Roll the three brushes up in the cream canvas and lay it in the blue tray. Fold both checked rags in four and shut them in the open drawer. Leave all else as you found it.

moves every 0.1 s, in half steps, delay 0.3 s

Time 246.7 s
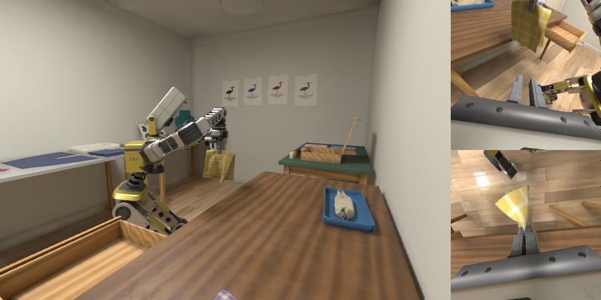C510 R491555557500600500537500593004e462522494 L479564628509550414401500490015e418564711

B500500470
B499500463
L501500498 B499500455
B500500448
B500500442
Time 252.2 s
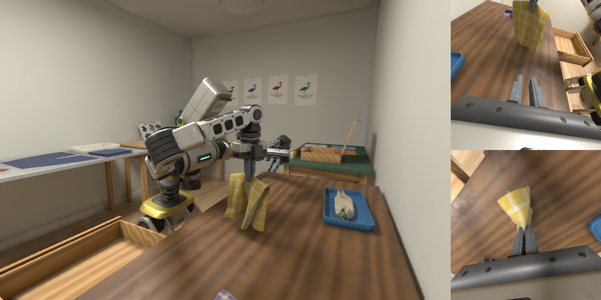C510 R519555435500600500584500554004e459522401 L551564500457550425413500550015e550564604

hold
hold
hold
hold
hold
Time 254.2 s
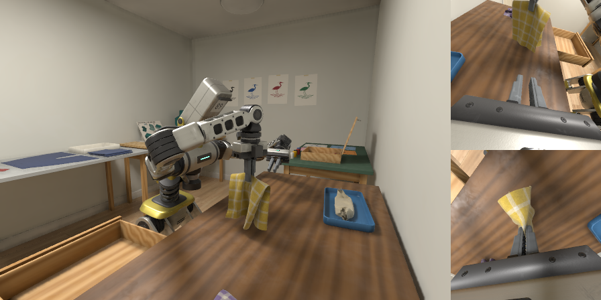C510 R519555435500600500584500554004e459522401 L551564500457550425413500550015e550564604

hold
hold
hold
hold
hold
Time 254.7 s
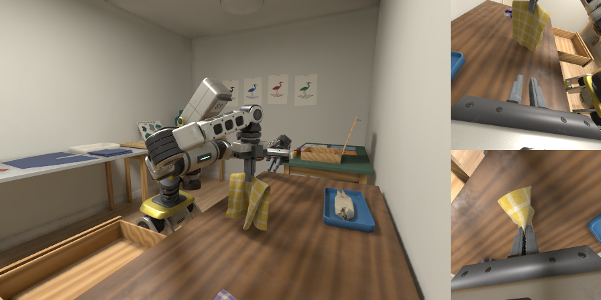C510 R519555435500600500584500554004e459522401 L551564500457550425413500550015e550564604

hold
hold
hold
hold
hold
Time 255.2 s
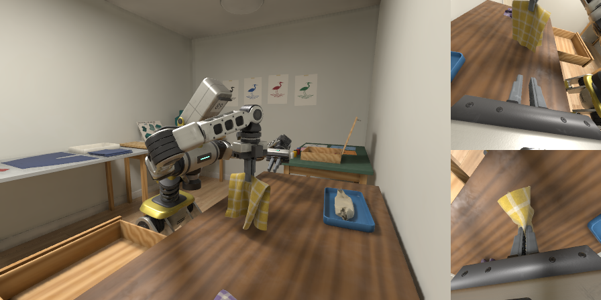C510 R519555435500600500584500554004e459522401 L551564500457550425413500550015e550564604

hold
hold
hold
hold
hold
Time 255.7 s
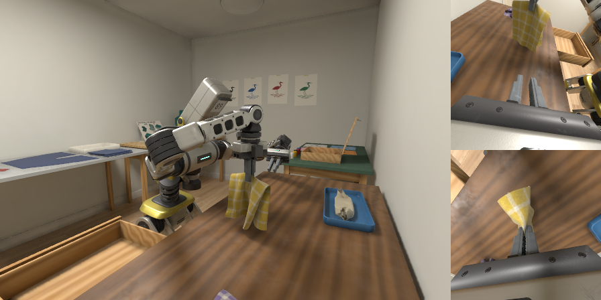C510 R519555435500600500584500554004e459522401 L551564500457550425413500550015e550564604

R500498500 L500498500
R500490500e500490500 L500490500e500490500
R500478500e500478500 L500478500e500478500
R500466500e500466500 L500466500e500466500
R500456500e500458500 L500456500e501460498
R500446500e501452503 L500446500e502454497
R500450500e501456503 L500452500e501456498
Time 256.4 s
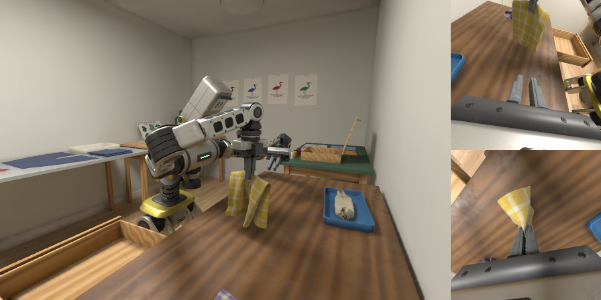C510 R519553435500600500584500554004e459520401 L551562500457550425413500550015e550562604

R500460500e500462500 L500460500e500460500
R500462500e500462500 L500462500e500462500
R500464500e498462499 L500464500e499462502
R500464500e498462499 L500466500e499462502
R500464500e500462500 L500464500e499462502
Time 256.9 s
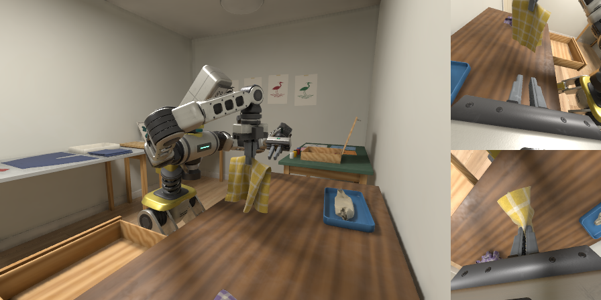C510 R519540435500600500584500554004e459508402 L551549500457550425413500550015e550550603

R500462500e500462500 L500460500e500462500
R500460500e500462500 L500460500e500462500
R500462500e500462500 L500462500e500462500
R500464500e500464500 L500464500e500462500
R500470500e499466497 L500470500e499466502
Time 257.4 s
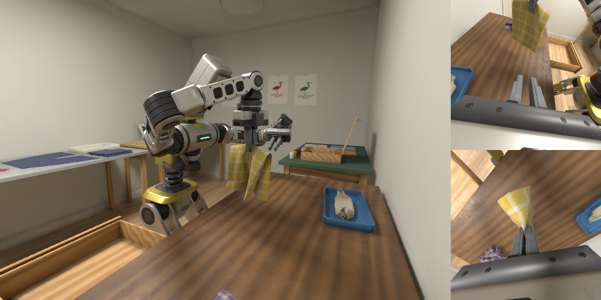C510 R519529435500600500584500554004e459497402 L551538500457550425413500550015e550539603

R500480500e498472496 L500480500e496470502
R500492500
L500500500
hold
hold
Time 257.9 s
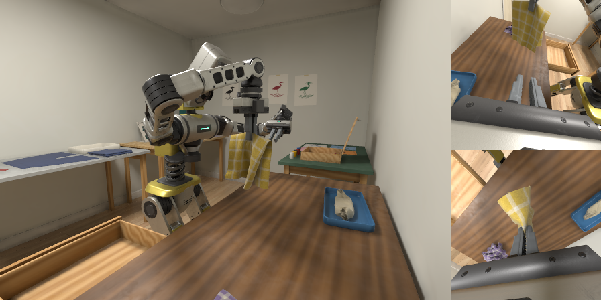C510 R519521435500600500584500554004e459487401 L551529500457550425413500550015e550530603

hold
hold
hold
hold
hold
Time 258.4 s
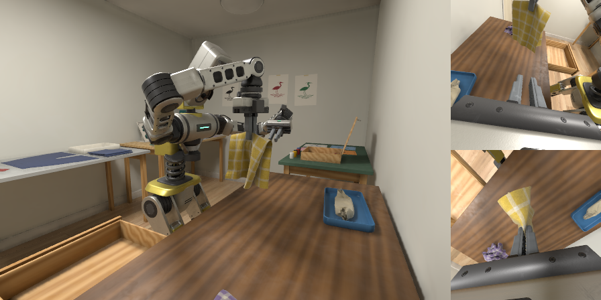C510 R519521435500600500584500554004e459487401 L551530500457550425413500550015e550529604

Re504508498
Re510520495
Re518530495
Re518532495
Re517530496
R488502492500504500500
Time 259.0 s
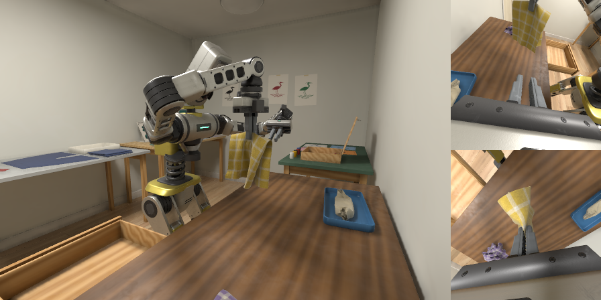C510 R519520435500600500584500554004e460489401 L551529500457550425413500550015e550529604

R472508480500508500500
R461510473500510500500
R455512469500512500500
R452514467500514500500
R449516465499516502500
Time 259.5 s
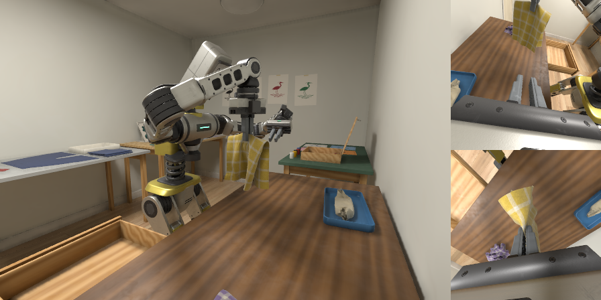C510 R515522432500600500586499551004e460496398 L551530500457550425413500550015e550529604

R445516463499516502500
R441516462500516500500
R438518460502518501500
R436520459501518503500
R435520456499518502500
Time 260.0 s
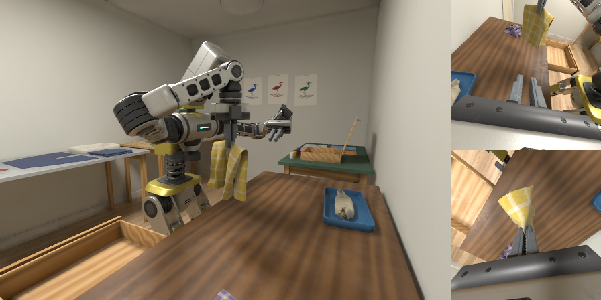C510 R501526423501600500593500538004e444501394 L551529500457550425413500550015e550529604

R432520457500518500500
R430522458500520500500
R428524457499520502500
R444518465499516502500
R466512479500510500500
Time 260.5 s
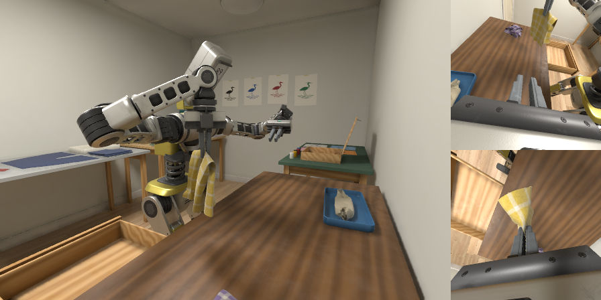C510 R482532411500600500598500521004e422508393 L551529500457550425413500550015e550529604

R478508486500506500500
R481508488500506500500
R479506489500506500500
R479506489500506500500
R480506487500506500500
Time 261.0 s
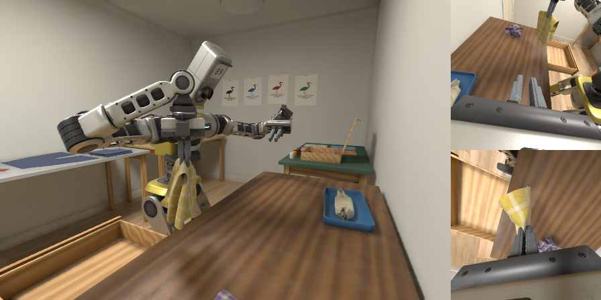C510 R470536404500600500600500509004e407513398 L551529500457550425413500550015e550529604

R465510477500510500500e461502520 Le501500498
R439516466499518502500
R421520457500522500500
R416522454500522500500e420488563 Le500502500
R415524455500522500500e424468570
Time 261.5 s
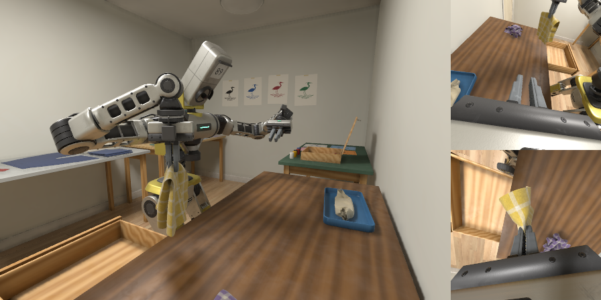C510 R462538399500600500600500501004e399514402 L551529500457550425413500550015e550529604

R418524457499522502500e437456569
R421524460497522501500e450450568
R426526460498522499500e461454561
R433530464500522500500
R439536469500520500500
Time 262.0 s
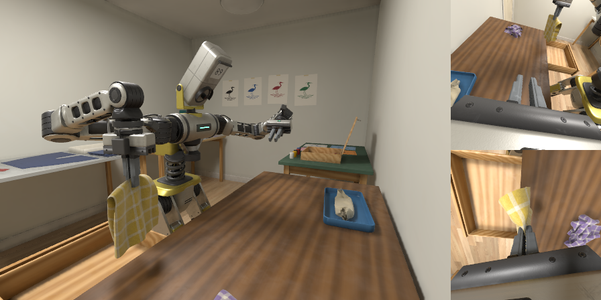C510 R439545387500600500598500480004e379509419 L551529500457550425413500550015e550530603

R444542472499518502500
R447550476499516502500
R455560478500514500500
R464566482500514500500
R475566487500512500500
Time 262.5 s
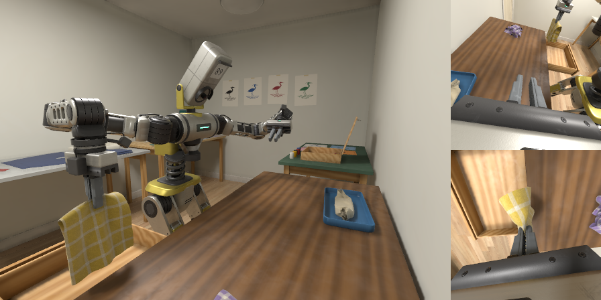C510 R421555378500600500592500461004e372503430 L551529500457550425413500550015e550529604

R488564492e502514494
R496560495e503514492
R499558497e505510489
R499554497e506508487
R501550498e506510487
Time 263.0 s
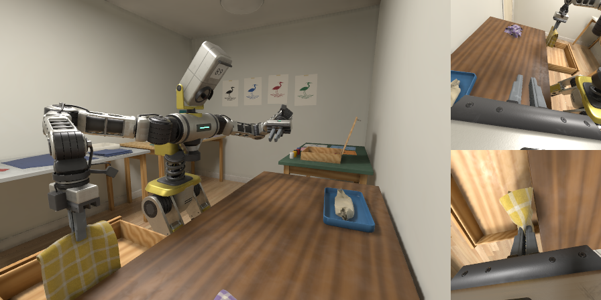C510 R414573375500600500588500453004e371505432 L551530500457550425413500550015e550530604

R500538500e502512494
Re502502497
R500502500
hold
hold
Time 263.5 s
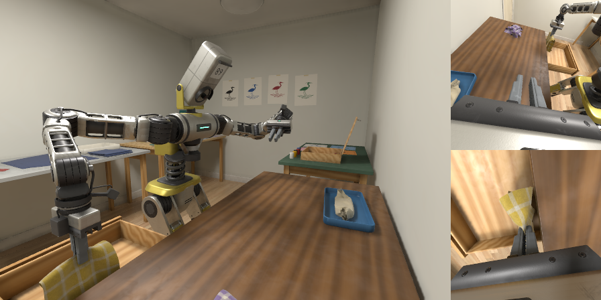C510 R413586374500600500588500453004e372508429 L551529500457550425413500550015e550529603

R500500500500502500500
hold
hold
hold
hold
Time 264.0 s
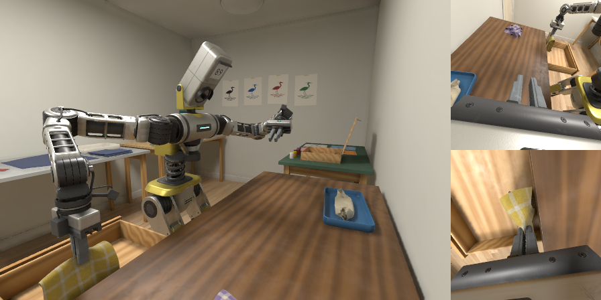C510 R413586374500600500588500452004e372507428 L551529500457550425413500550015e550530603

hold
hold
hold
hold
hold
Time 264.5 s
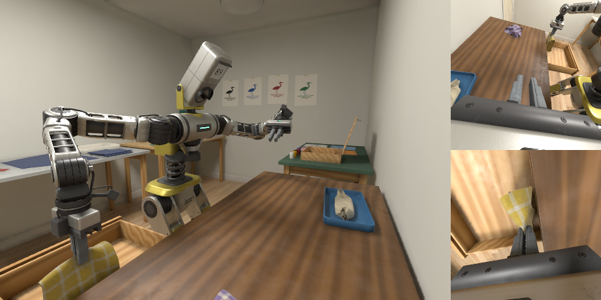C510 R413586374500600500588500452004e372507428 L551529500457550425413500550015e550530603

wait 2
R495508504498500499500
R487518509496500495500
R482524510497500493500
R479526510497500493500
R478528512495500492500
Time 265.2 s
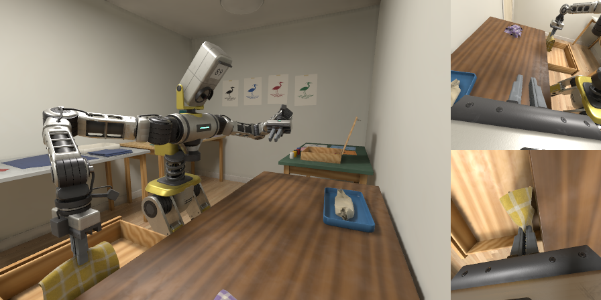C510 R413587375500600500588500452004e372507429 L551529500457550425413500550015e550530603

R475528513495500492500e483514530
R473530513495502492500
R471532515497502493500
R468530517497500493500
R467530519497500493500
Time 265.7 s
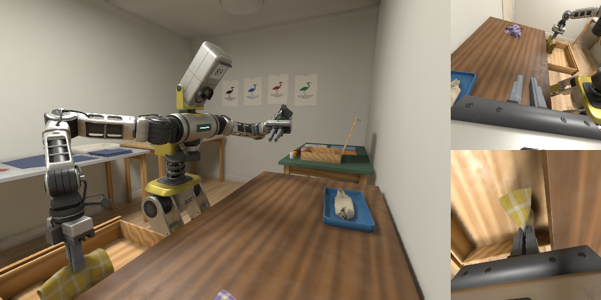C510 R407594378507600496588492453003e368509435 L551529500457550425413500550015e550530603

R467532519498500496500e493502519
R465532518498500496500e495490516
R462530519497500493500e497488512
R464530520497500493500e496494514
R464530520498500496500e498496506
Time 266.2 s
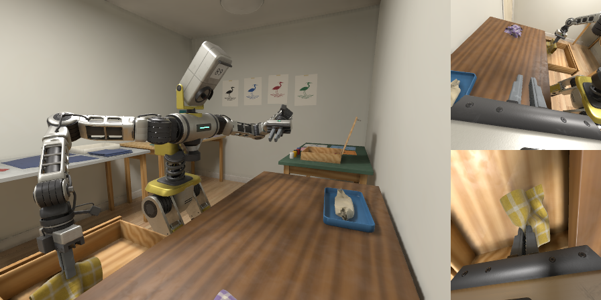C510 R399603383513599493587485453003e365511442 L551529500457550425413500550015e550529603

R465530518498500496500e498496506
R466530516498500496500e498500506
R468530517e498510503
R469528516499500497500e495518511
R471528515
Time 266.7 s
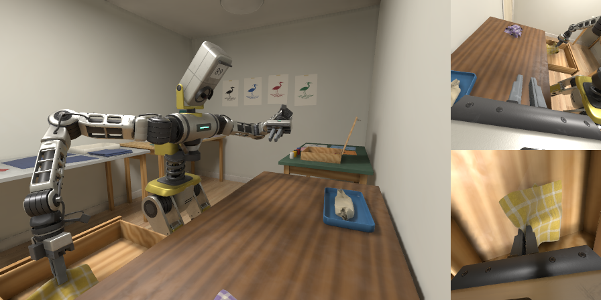C510 R389612388518598490586480453003e365510445 L551530500457550425413500550015e550530604

R474526514498500499500
R475522513498500499500
R478520512499500497500
R481518512499500497500
R490510505
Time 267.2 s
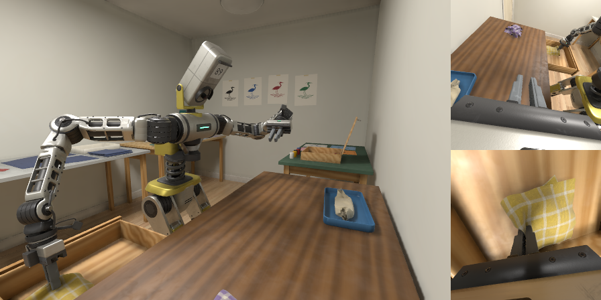C510 R380620392520597489586477454003e364514448 L551529500457550425413500550015e550529604

hold
R500500500
hold
hold
hold
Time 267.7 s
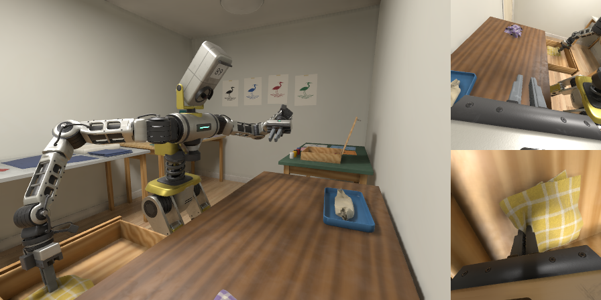C510 R376623395522597488585475454003e363519452 L551529500457550425413500550015e550529604

R490500505503500507500
R476502511505500510500
R474504512506500513500
R476504511506500513500
R486502508505500508500
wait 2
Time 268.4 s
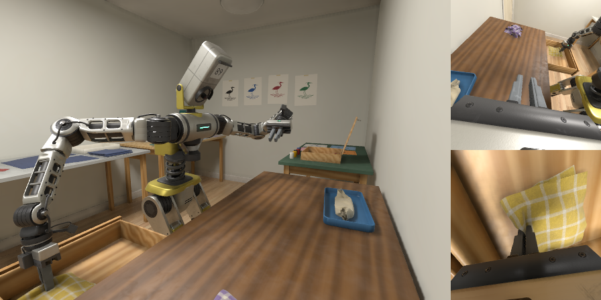C510 R372624397514599492587484453003e363516449 L551529500457550425413500550015e550529603

hold
R500500500500500500516
hold
hold
hold
hold
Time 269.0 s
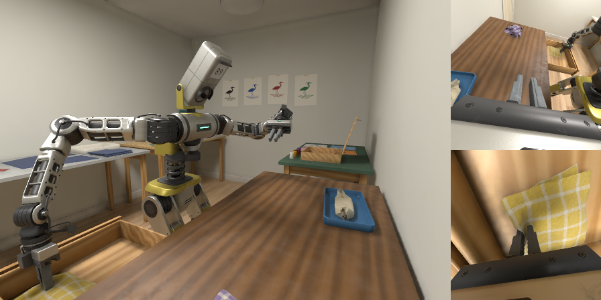C510 R371624397512599493587486453019e364515448 L551529500457550425413500550015e550529604

hold
R486500508505504508500
R471498515509506515500
R474496514509506515500
R482488510508508514500
R489462507505510508500
R496438502502508501500
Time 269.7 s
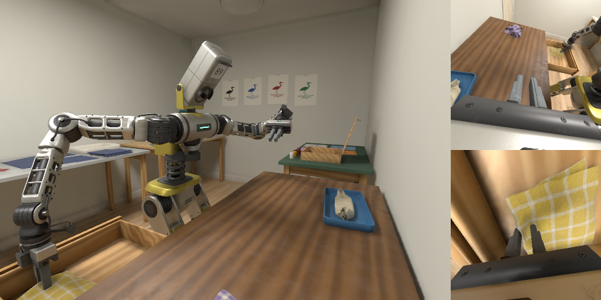C510 R367624400505600497586495450020e364512445 L551529500457550425413500550015e550529604

R500432500500506500500e507442511
R507434497500506500500e513440501
R515438495e519438496
R520440494500502500500e521444497
R527442491500502500500e523446498
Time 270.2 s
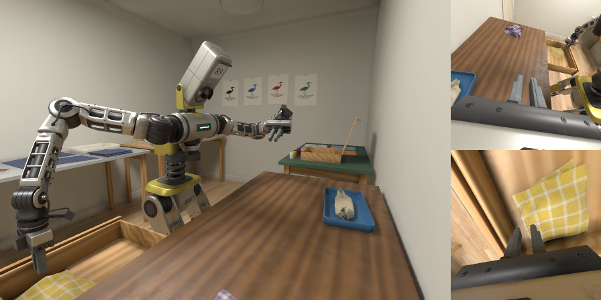C510 R365610401500600500583500444019e366500444 L551529500457550425413500550015e550529604

R534446488500504500500e527448491
R536452488e524456492
R536456488501502498500e520466498
R534462488501502498500e516474501
R531470492500502500500e512480500
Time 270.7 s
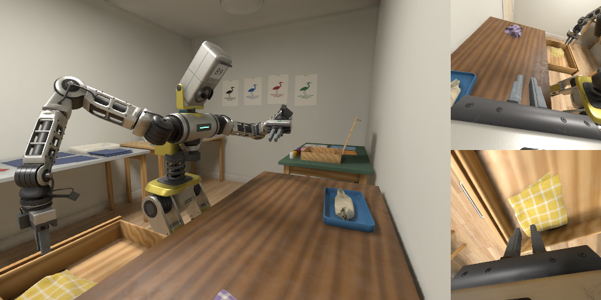C510 R372594398499600500581501441019e373484443 L551529500457550425413500550015e550529603

R519484493e506488502
hold
R500500500
hold
hold
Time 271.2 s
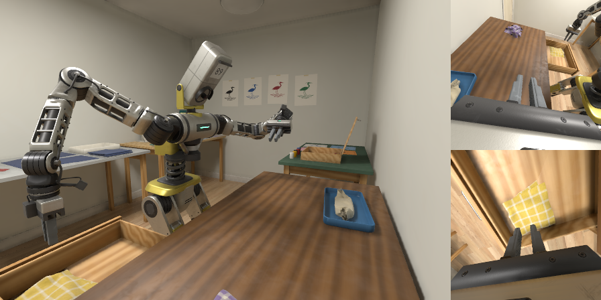C510 R380586396499600500580501440019e377477443 L551530500457550425413500550015e550529604

hold
hold
R497500501
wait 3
R517492485500500500520
R535484470500502500500
R547480463
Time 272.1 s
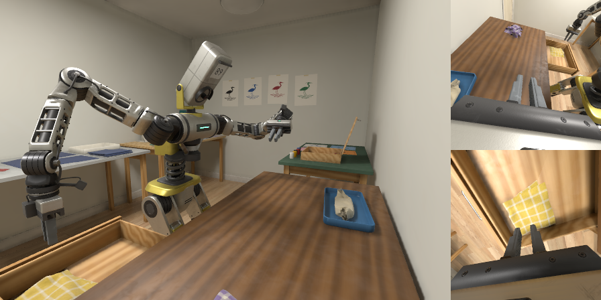C510 R379586396500600500580501440019e377477443 L551529500457550425413500550015e550530603

R552478462
R558478461500502500500
R563478460
R571478460499502497500
R575480460
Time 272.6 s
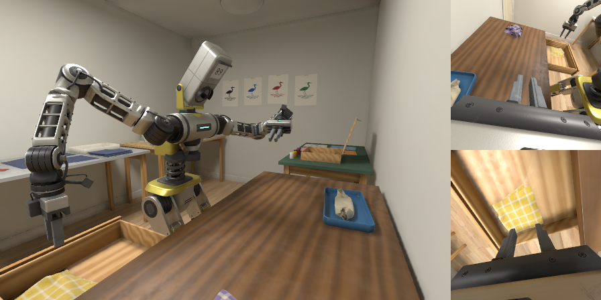C510 R390581387499600500579501439039e380475438 L551529500457550425413500550015e550530603

R579482462497492498500
R585484464492482497500
R593486469488474497500
R599486475488470497500
R603486483489470495500
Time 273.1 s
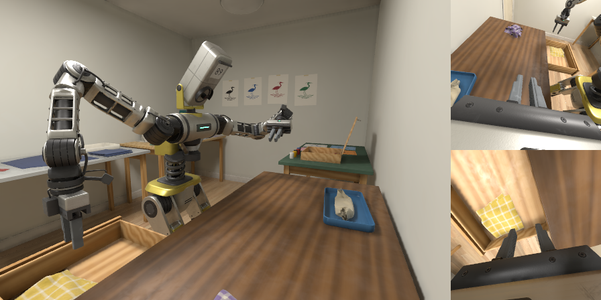C510 R411576376501600499581499441039e386475428 L551529500457550425413500550015e550529604

R606488487489470495500
R603492487488470497500
R601494486488470497500
R595496485488470497500
R589498483487470499500
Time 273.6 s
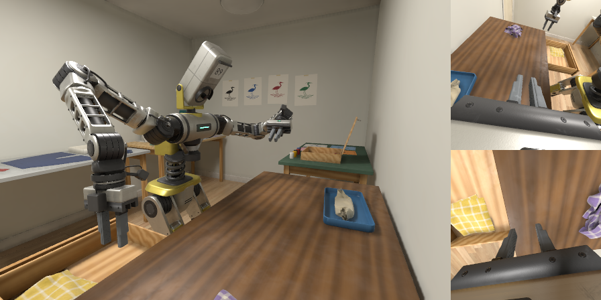C510 R439572370505599488594491467039e393477420 L551529500457550425413500550015e550529603

R585500483486470500500
R582500483486470500500
R577500483486470500500
R573500485486472500500
R571500486488472500500
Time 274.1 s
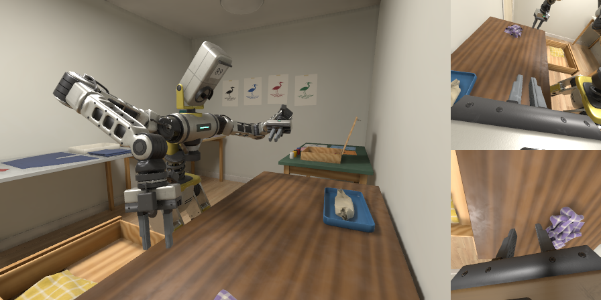C510 R464571365511597478599488497039e400485408 L551529500457550425413500550015e550529604

R565500487488474500500e522564473
R555500488488478500500e526534481
R547498490490482501500
R545498493491482499500
R544500495493482500500
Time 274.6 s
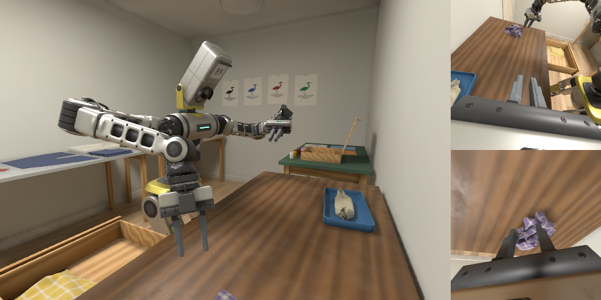C510 R483572361517594471597490524039e407502399 L551529500457551425413500550015e550530604

R529500495496488500500
R513500499
hold
hold
R502516497502496504500
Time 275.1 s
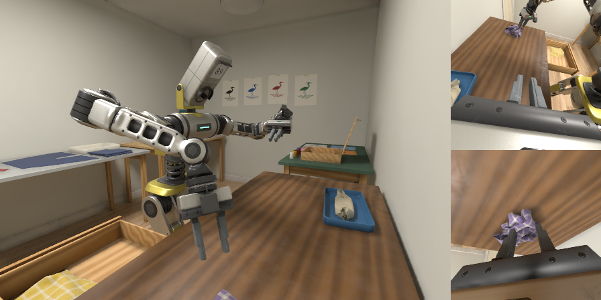C510 R493572359520592467592493538039e417497397 L551530500457550425413500550015e550529604

R505534492505492508500
R506544487506490509500
R506548487508490510500
R507552485507490511500
R510554485507490511500
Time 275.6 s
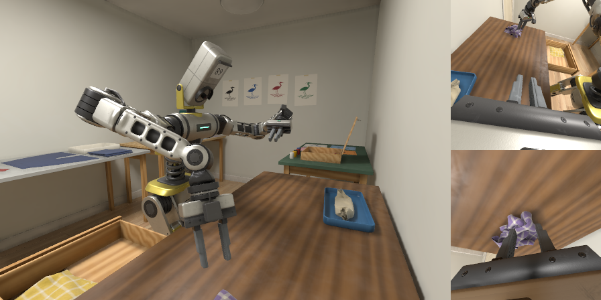C510 R494576358518594470591495541039e420496396 L551529500457550425413500550015e550529604

R510554485507492507500
R511550483507494504500
R510542485505496503500
R508534488503496502500e534516498
R504520493e523504501
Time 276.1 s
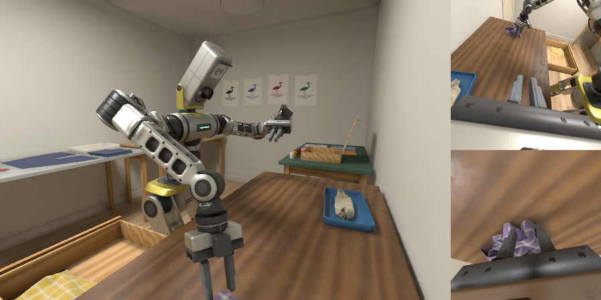C510 R496591354512597478587500549039e435498394 L551529500457550425413500550015e550529604

hold
hold
hold
hold
R500500500500500500460
hold
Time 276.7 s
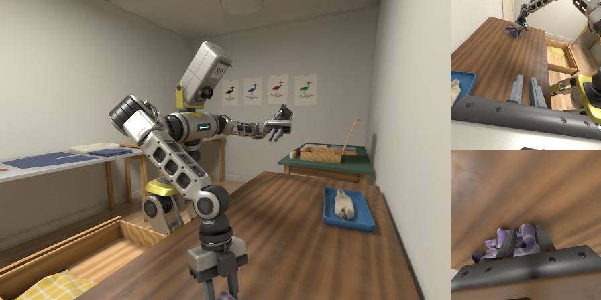C510 R498597351511598481586500551039e442502393 L551529500457550425413500550015e550529604

hold
hold
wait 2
R499480502504504498500
R498458503507506497500 L501502498
R498446503508506498500 L501502498497498501500
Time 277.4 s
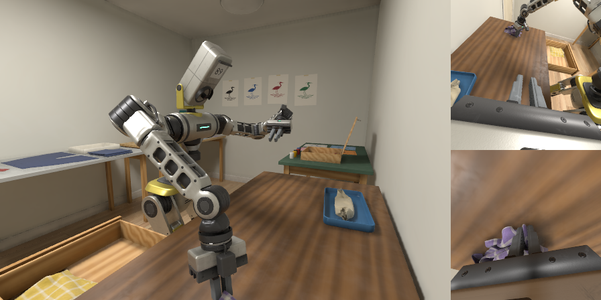C510 R498597351511598481586500551009e442502393 L551529500457550425413500550015e550529604

R498444506508506498500 L501502498
R500440507509506496500 L500504500
R501438510511506498500 L501504498499500502500
R500436512511508498500 L501504498499498502500
R501434513511510498500 L501504498499498502500
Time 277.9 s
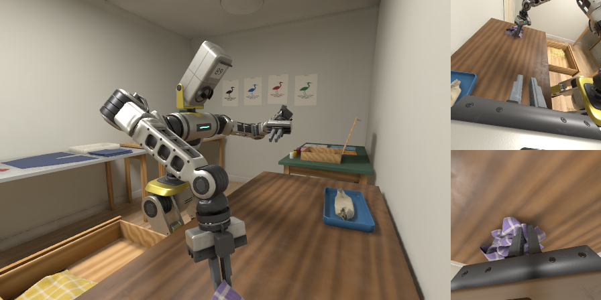C510 R498585353513598486589495546009e437498394 L551530500458549424413500549015e549530604

R500432514511510498500 L501504498497498501500
R502432515514510497500 L502506497497498501500
R502432523518512497500 L501506498497500501500
R505430529523514498500 L501506498497500501500
R510426537525516497500 L502508497498500503500
